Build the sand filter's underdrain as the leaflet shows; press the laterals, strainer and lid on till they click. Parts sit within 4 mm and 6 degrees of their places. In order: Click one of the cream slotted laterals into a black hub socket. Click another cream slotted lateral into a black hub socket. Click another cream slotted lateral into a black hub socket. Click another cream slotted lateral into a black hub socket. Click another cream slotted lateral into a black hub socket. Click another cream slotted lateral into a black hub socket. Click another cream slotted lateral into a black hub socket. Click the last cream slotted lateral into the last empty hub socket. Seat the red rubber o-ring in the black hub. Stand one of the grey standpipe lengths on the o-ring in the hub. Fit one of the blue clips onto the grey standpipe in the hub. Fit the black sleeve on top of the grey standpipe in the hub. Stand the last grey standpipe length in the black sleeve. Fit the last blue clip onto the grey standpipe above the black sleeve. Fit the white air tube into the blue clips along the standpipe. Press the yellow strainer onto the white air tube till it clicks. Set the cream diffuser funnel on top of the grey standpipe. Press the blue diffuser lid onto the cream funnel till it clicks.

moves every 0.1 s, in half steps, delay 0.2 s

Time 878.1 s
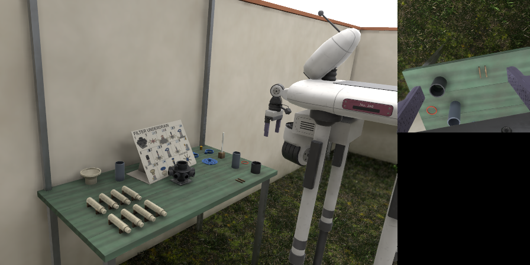C517 R603614640500600501435501424110e680578599

hold
R500496500
R500482500e500482500
R500464500e500464500
R500452500e500454500
R500450500e499454502
R500450500e499454502
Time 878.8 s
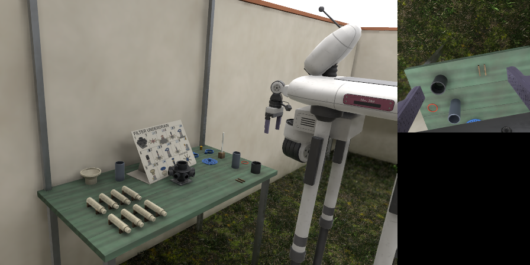C517 R603606640500600501435501424110e680572599

R500452500e500454500
R500454500e500454500
R500462500e501458498
R500476500e503468500
hold
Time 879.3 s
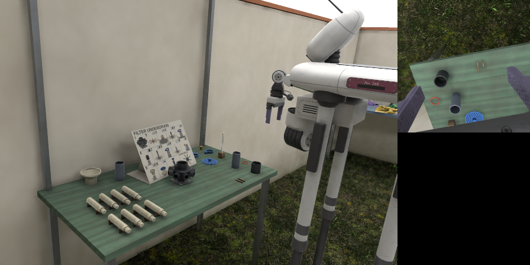C517 R603595640500600501435501424110e680560599

hold
hold
hold
hold
B502500502
B511502508
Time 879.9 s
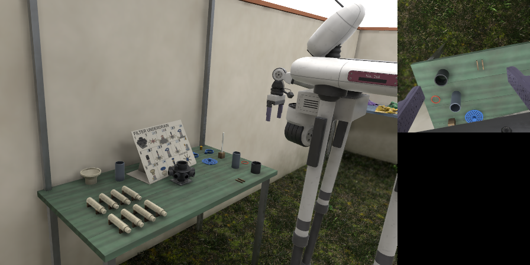C517 R603594640500600501435501424110e680558599

B525504518
B539507529
B550510538
B556511543
B559512544
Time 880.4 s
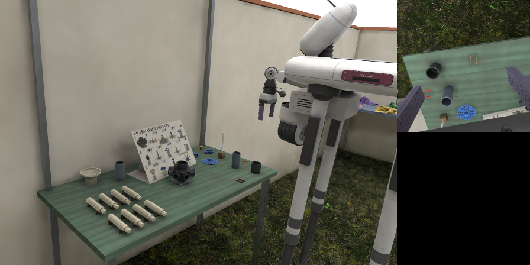C517 R579594643500600501441501419110e660558608

B557511543
B551510539
B542508532
B530506523
B515503512
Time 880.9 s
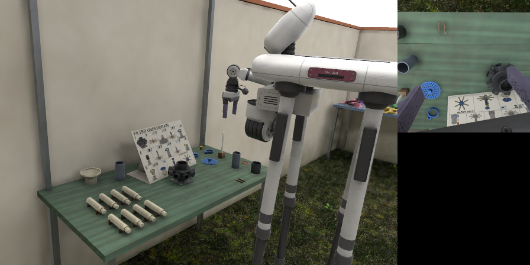C517 R537594643500600501453501412110e619558621

hold
hold
hold
hold
hold
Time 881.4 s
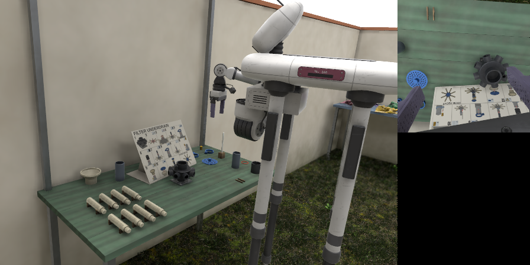C517 R529593642500600501456501410110e614558622

hold
R500498500
R496490499
R490486499500502500500
R480508496
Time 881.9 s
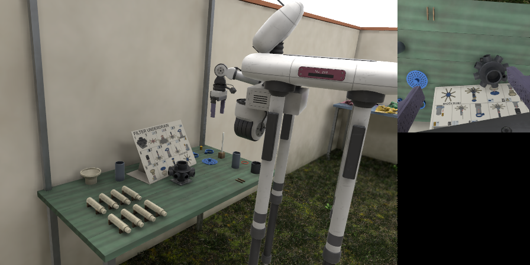C517 R528593642500600501456501410110e613558622

R470538496500504500500
R457568493500506500500
R447586492500508500500e466520531
R440598491500508500500e459524536
R438602490499508502500e452530538
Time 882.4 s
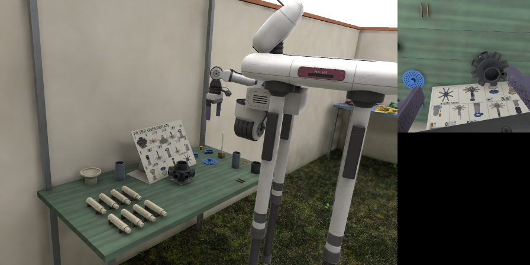C517 R520602641500600501453501412110e607560628

R438602490499508502500
R438602490500508500500
R437602491500508500500
R438600490500508500500e441546534
R445590491500508503500e445540525
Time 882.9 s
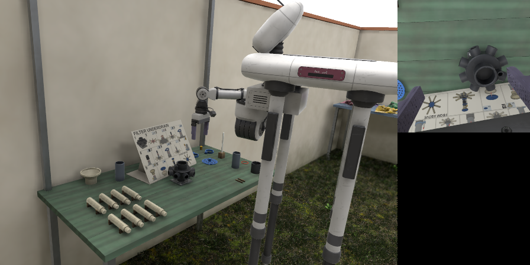C517 R503630639501600500446501416110e592571639

R454576493500506503500
R467554496500504500500
R478534498
R490516499502502501500
hold
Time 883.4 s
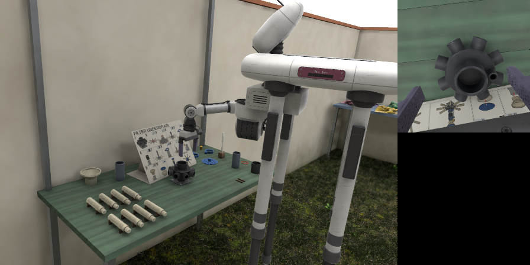C517 R491651637501600500441500419110e580580644

hold
hold
R496486505
R488480511
R475498524
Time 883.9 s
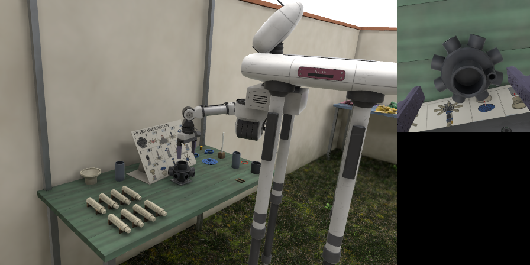C517 R490651637500600500441500419110e579580644

R461528538e461512509
R444554555
R432568566
R431572567
R433568564e428540502
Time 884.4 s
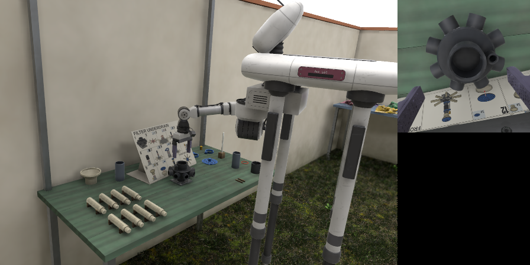C517 R480657647500600500441500419110e567585646

R445556553e438526500
R458540541
R470522527
R475506521
R475500518502502501500
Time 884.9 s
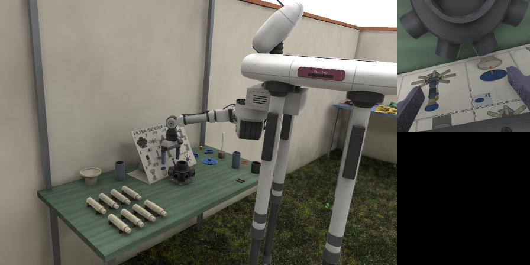C517 R465672661501600500441500419110e552593646

R473498517502504501500
R469500518502506501500
R466500521500508500500
R465500520500510500500
R465500520502510501500
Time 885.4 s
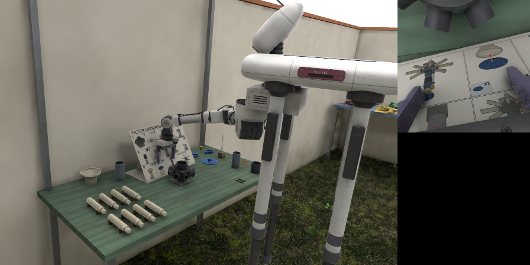C517 R458672666500600500438500422110e544594645

R465500523502508501500e457496493
R467500524500508500500
R467500524500508500500
R467500524500508500500
R471500523502508501500
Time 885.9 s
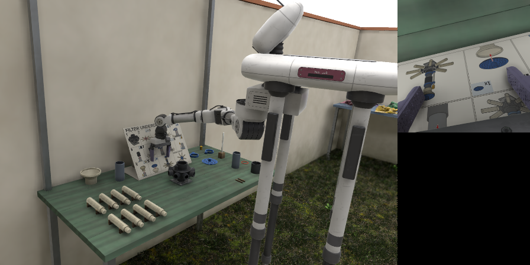C517 R450672672500600500432500427110e532595643

R476500519502506501500
R485500511
R495500503500502500500
hold
hold
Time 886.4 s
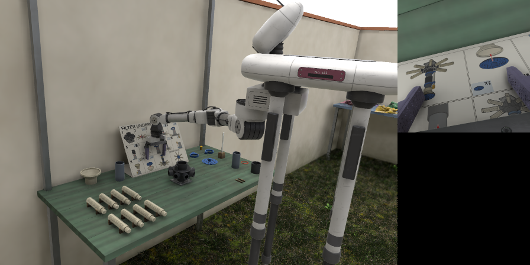C517 R444672676500600501428500430110e525596640

R500484500
R498466499
R498454490
R498460475500498500460e509472508
R494480448500498500460
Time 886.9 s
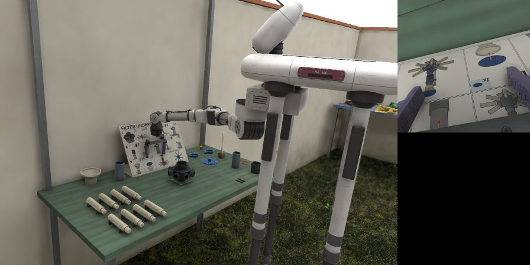C517 R443667676500600501428500431110e526593641

R489500423500498500460
R485514399500498500460
R482518384498498499460e501502498
R482520378e488502495
R480518377e478506492
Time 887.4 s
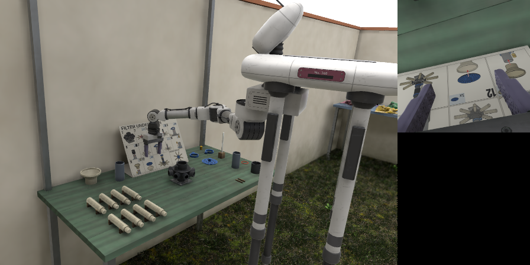C517 R441665657499600501429500430068e529591642

R480520377500498500500e472510490
R482520378500496500500e469510487
R482520378e460514482
R482518378e457510480
R480518377498498499500e451514475
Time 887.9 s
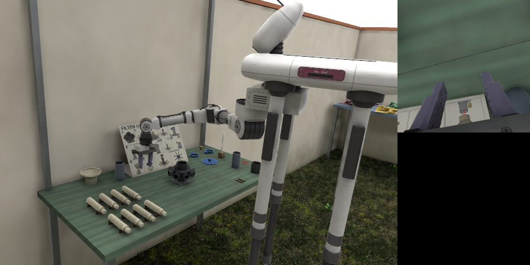C517 R435670624500600501430501428047e521594639

R481518380e449518471
R483516392500498500500e452514470
R488514409500498500500e456510471
R490510434e467506477
R493506458
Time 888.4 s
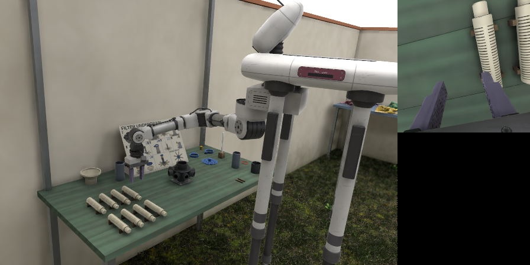C517 R430675591500600501432501427047e508597631

R495504481
hold
R500500500
hold
hold
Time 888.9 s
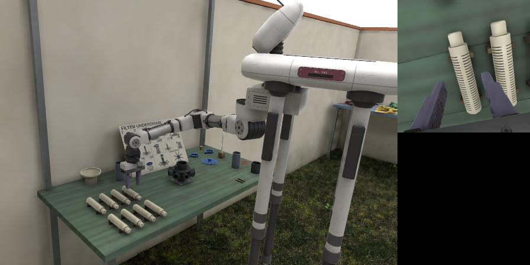C517 R429676585500600501432500427047e505598629

hold
R499514502
R497532500
R498546499
R500548500
R500544500
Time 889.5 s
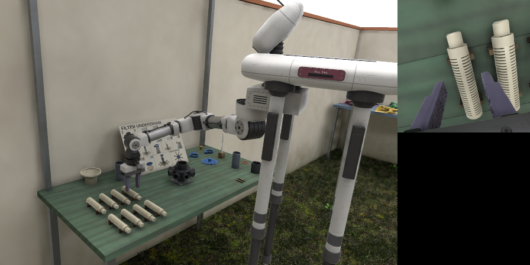C517 R428683585500600501432501427047e505601628

R500532500500500500469
R500520500
hold
hold
hold
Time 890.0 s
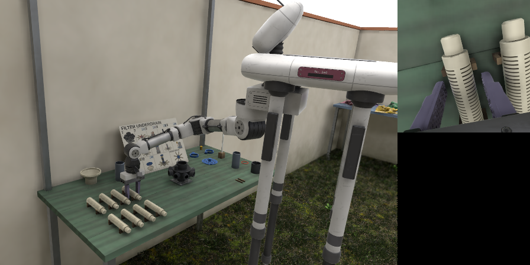C517 R428689585500600501432501427032e505606627

R500500500
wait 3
R500480500e499480504
R502462504
R511454525500502500500
R521458546500506500500
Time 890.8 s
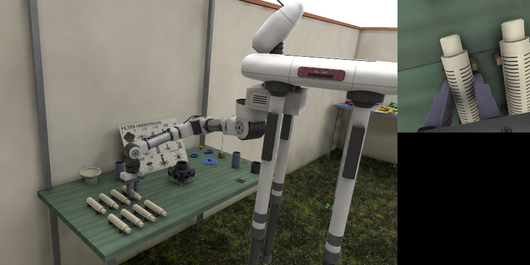C517 R429685585500600501432501427026e505602628

R533464579500510500500
R543470604500512500500e575476547
R549474619500514500500e584474546
R552474622500516500500e582476540
R552474622500516500500e580480533
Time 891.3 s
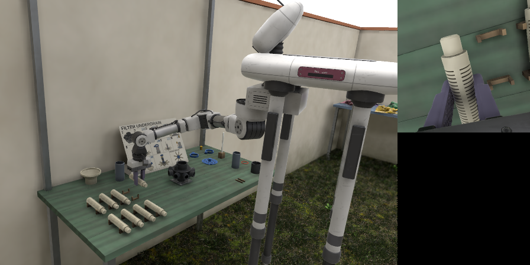C517 R437677604499600501426500432026e521597638

R551474623500514500500e575482526
R552476624501514498500e571482521
R552474624501516498500e562484516
R551472623500516500500e555482512
R552474622500516500500e552482510
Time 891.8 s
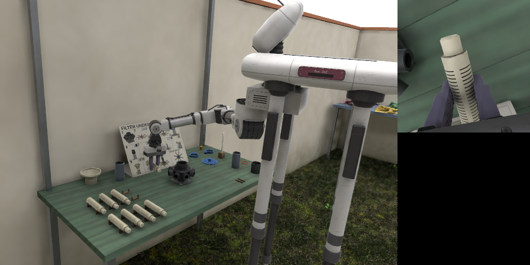C517 R452669641500600501417500445026e541592645

R552476619500514500500e545488506
R549482613500514500500e530492504
R542502590500512500500
R535528561501510498500
R524552528
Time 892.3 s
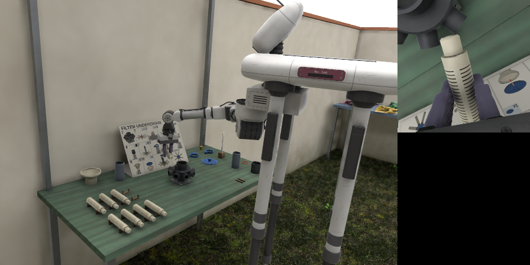C517 R466664670500600500410500456026e552589647

R515568504
R509562492e507528495
R503544490e500516497
R502522491
hold
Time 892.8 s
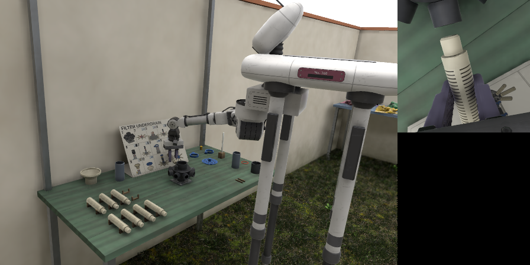C517 R470678673501600501409501458026e553596646

R500500500
hold
hold
R501500496
R504500493
R507500488
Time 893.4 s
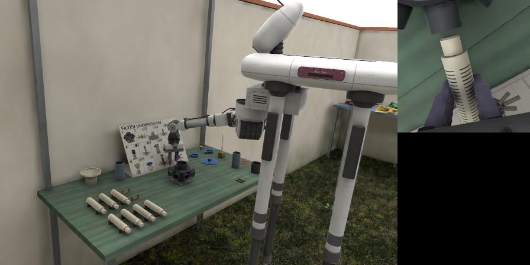C517 R470680672501600501409501458026e553597646

R508500484
R511500478
R512500473
R513498472
R513498472
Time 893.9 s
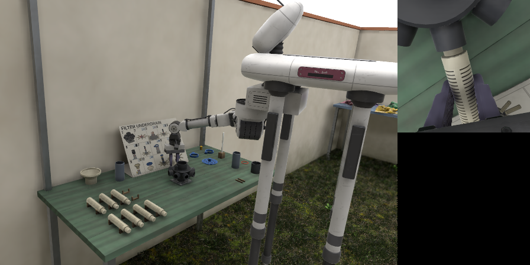C517 R473680667500600502409501458026e557597646

R513500469494500498500
R512502473
R506500487
R498500499
R499498502
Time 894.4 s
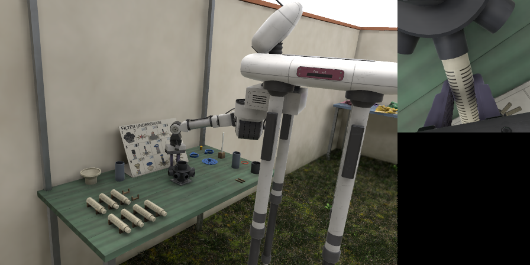C517 R473680667500600502409501459026e558597646

hold
hold
R498496499498500499516
hold
hold
hold
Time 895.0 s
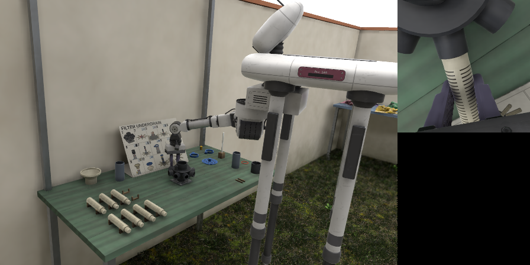C517 R473680667500600501409501458026e558597646

R500496500
R502496501e496490502
R500480500
R500462500
R497442495
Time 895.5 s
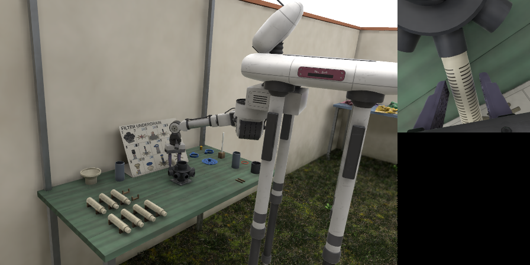C517 R473678667501600501409501458042e557595646

R492432485500498500500
R480446462500496500500e496468502
R466474438500492500505e476482501
R450498414500490500500e462496499
R440512398500488500500e443506497
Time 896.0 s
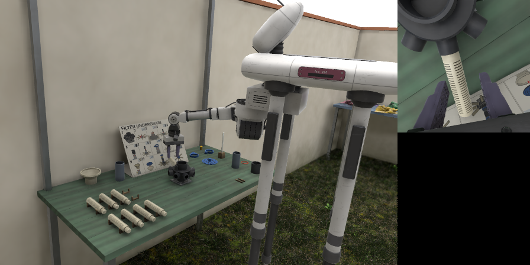C517 R468664660500600501410501456042e556589647

R436516389500486500500e437512494
R436516387500486500500e430510491
R437516388500486500500e423516486
R436514389500486500500e422512481
R435516388499486502500e414514475
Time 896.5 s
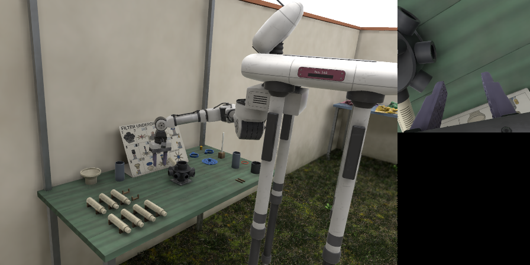C517 R451668631500600501417501445047e538591645

R435518388499486502500e413518469
R435516388500488500500e411516463
R436514389500488500500e408516454
R437514388500486500500e410514448
R438516391500486500500e411512441
